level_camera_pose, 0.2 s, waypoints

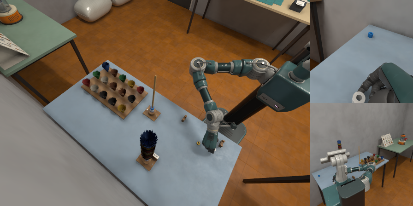R 413 877 191, 39 89 -22, -48 -1 -88, 9, tips 15 30 124, 15 64 126, 6 44 69, -10 40 61, -21 40 55. Base. Camera 898, 6 87 49, 100 -6 0
R603719298539589478452499412009t500500500i500500500m500500500r500500500l500500500 B500500500

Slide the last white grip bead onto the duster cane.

R596710302536589474443499418000t501509498i501491498m500500497r500500497l500500498
